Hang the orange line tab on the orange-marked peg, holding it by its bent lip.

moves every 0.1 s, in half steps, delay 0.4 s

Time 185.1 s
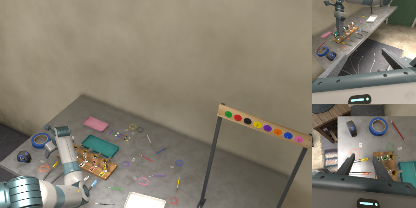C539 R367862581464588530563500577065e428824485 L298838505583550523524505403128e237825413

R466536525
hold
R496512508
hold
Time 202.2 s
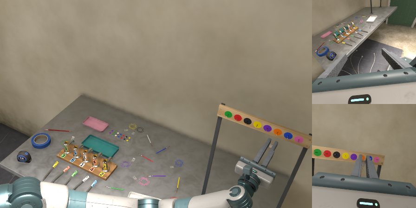C539 R614722475557478579581499442014e504779439 L297838505583550523524505403128e236825414

hold
hold
hold
hold
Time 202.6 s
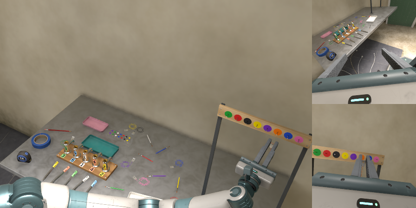C539 R614722475557478579581499442014e504780439 L298838505583550523524505403128e236825414

hold
hold
hold
hold
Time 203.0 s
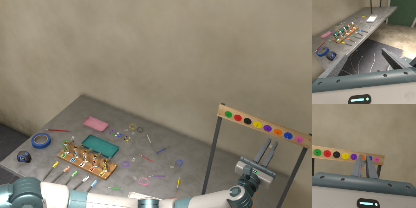C539 R614722475557478579581499442014e504780439 L297838505583550523524505403128e236825414

hold
hold
hold
hold
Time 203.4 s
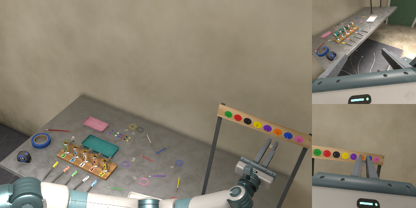C539 R614722475557478579581499442014e504779439 L298838505583550523524505403128e236825414

hold
hold
hold
hold
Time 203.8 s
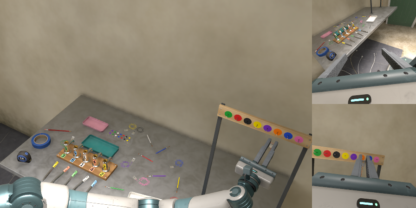C539 R614722475557478579581499442014e504780439 L297838505583550523524505403128e236825414

hold
hold
hold
hold
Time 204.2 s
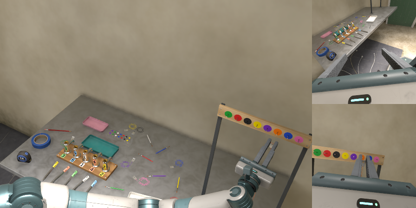C539 R614722475557478579581499442014e504779439 L298838505583550523524505403128e236825414

hold
hold
hold
hold
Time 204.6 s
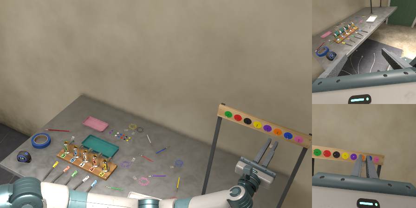C539 R614722475557478579581499442014e504779439 L297838505583550523524505403128e236825414

hold
hold
hold
hold
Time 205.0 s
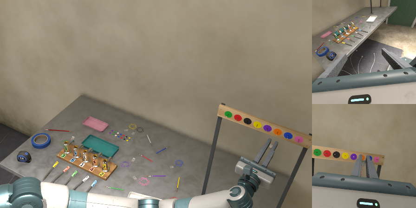C539 R614722475557478579581499442014e504779439 L297838505583550523524505403128e236825414

hold
hold
hold
hold
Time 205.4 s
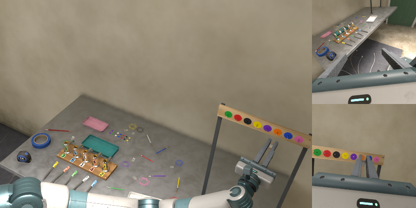C539 R614722475557478579581499442014e504779439 L298838505583550523524505403128e236825414

hold
hold
hold
hold
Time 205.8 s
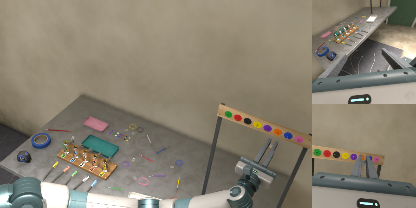C539 R614722475557478579581499442014e504779439 L297838505583550523524505403128e236825414

hold
hold
hold
hold
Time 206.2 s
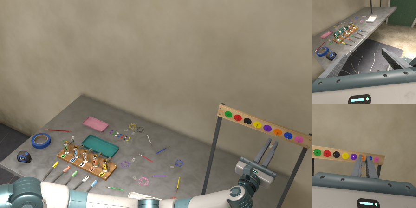C539 R614722475557478579581499442014e504779439 L298838505583550523524505403128e236825414

hold
hold
hold
hold
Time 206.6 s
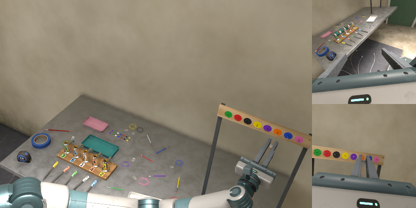C539 R614722475557478579581499442014e504779439 L297838505583550523524505403128e236825414

hold
hold
hold
hold
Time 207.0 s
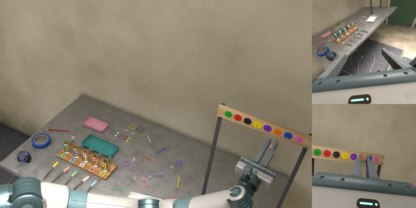C539 R614722475557478579581499442014e504779439 L297838505583550523524505403128e236825414

hold
R509500511
R515494521
R521488532
R525488539501502502500
R526494541
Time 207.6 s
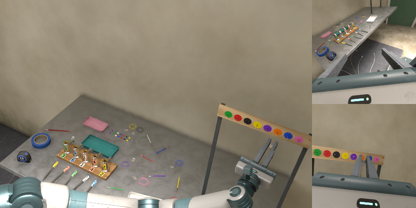C539 R614722475557478579581499442014e504779439 L297838505583550523524505403128e236825414

R525498539
R521504535
R519506529
hold
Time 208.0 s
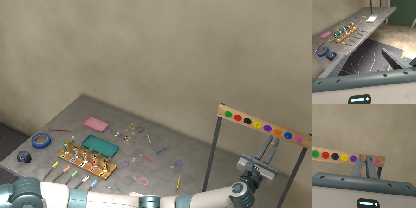C539 R616720478557478579581499442014e505776440 L298838505583550523524505403128e236825414

R509506514
hold
hold
hold
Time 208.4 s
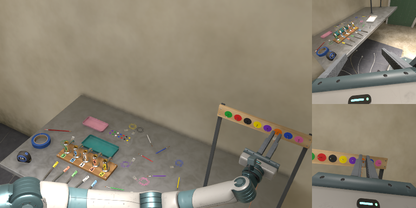C539 R619719483558478579581500441014e506773442 L297838505583550523524505403128e236825414

hold
hold
hold
hold
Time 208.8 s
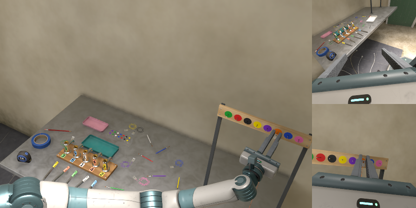C539 R620719484558478579581500441014e506772442 L298838505583550523524505403128e236825414

hold
hold
hold
hold
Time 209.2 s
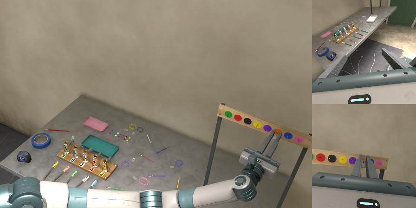C539 R620719484558478579581500441014e506773442 L297838505583550523524505403128e236825414

hold
hold
R504504505
hold
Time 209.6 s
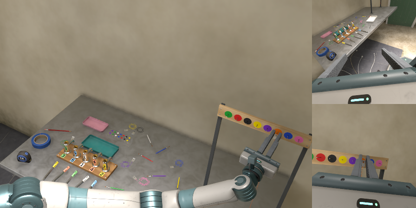C539 R620719484558478579581500441014e506773442 L297838505583550523524505403128e236825414

hold
hold
hold
hold
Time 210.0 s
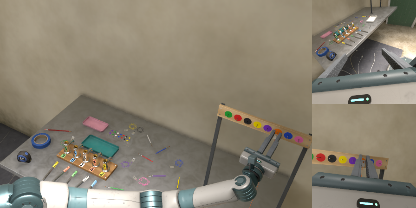C539 R620719484558478579581500441014e506773442 L297838505583550523524505403128e236825414

hold
hold
hold
hold
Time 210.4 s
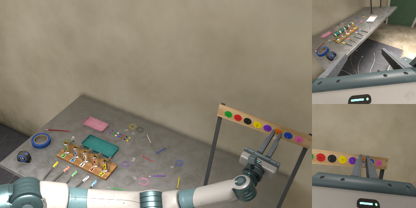C539 R620719484558478579581500441014e506773442 L297838505583550523524505403128e236825414

hold
hold
hold
hold
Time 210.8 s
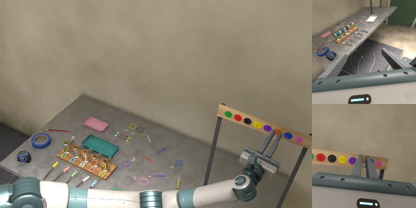C539 R620719484558478579581500441014e506773442 L298838505583550523524505403128e236825414

hold
hold
hold
hold
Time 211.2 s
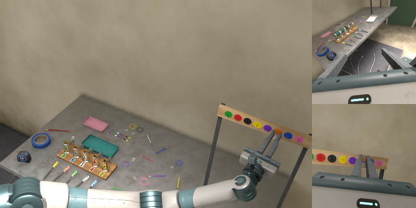C539 R620719484558478579581500441014e506773442 L297838505583550523524505403128e236825414

hold
R505506509
R506506511
R509508514
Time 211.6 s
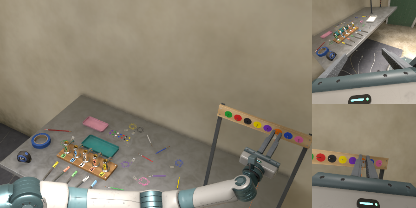C539 R620719484558478579581500441014e506773442 L297838505583550523524505403128e236825414

R510508518
R512508521
R515508524
R516508526
R515508524
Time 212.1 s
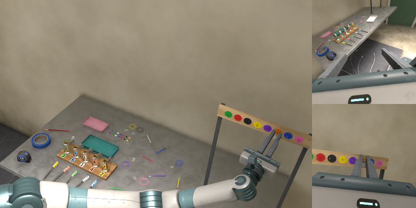C539 R620720484558478579581500441014e506772443 L297838505583550523524505403128e236825414

R511506520
R510506515
hold
hold
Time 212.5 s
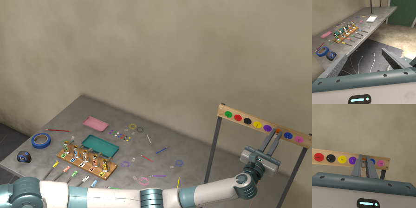C539 R621720487558478579581500441014e507771444 L297838505583550523524505403128e236825414

hold
hold
hold
hold
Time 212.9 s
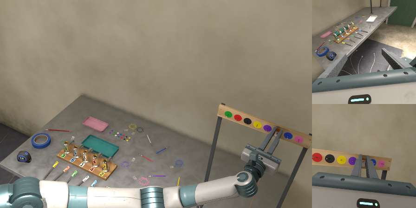C539 R622720489558478579581500441014e507769444 L298838505583550523524505403128e236825414

R506506508
R509508511
hold
R508508509
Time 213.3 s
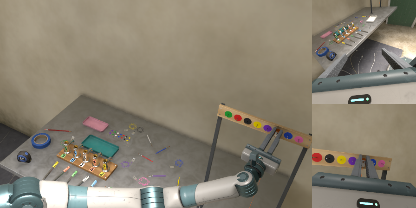C539 R622720489558478579581500441014e507769444 L298838505583550523524505403128e236825414

hold
hold
R505506506
hold
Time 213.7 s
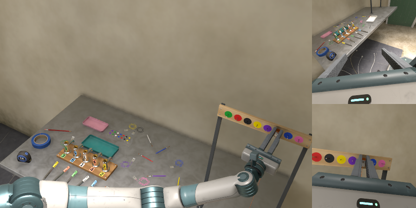C539 R623721489558478579581500441014e507769444 L297838505583550523524505403128e236825414

hold
hold
hold
hold
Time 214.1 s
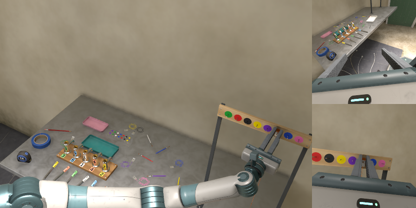C539 R623721490558478579581500441014e507769445 L297838505583550523524505403128e236825414

hold
hold
R505506506498498501518
hold
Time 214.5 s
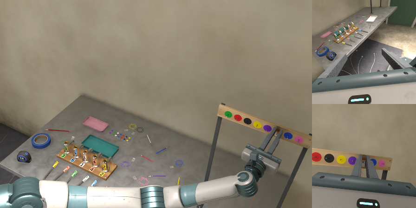C539 R623721490558478579581500441014e507769445 L297838505583550523524505403128e236825414

hold
R505504506500500500500
hold
R499502498
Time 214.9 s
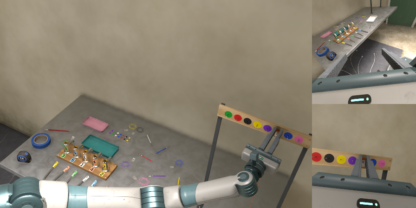C539 R623721490558478579581500441019e507769444 L297838505583550523524505403128e236825414

R491500486500500500506
R482496466
R471492443500500500504
R463488427
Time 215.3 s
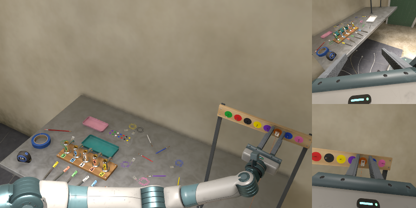C539 R623721490557479579581500441032e507768444 L298838505583550523524505403128e236825414

R455486418500500500503
R459488422
R464490431e495528450
R475494454e500516456
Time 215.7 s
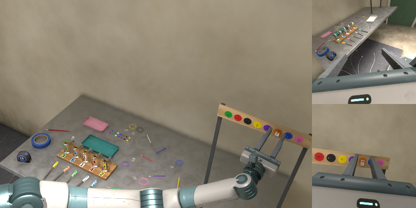C539 R620720485558479579581500441042e506772443 L297838505583550523524505403128e236825414

Re501510463
hold
hold
hold
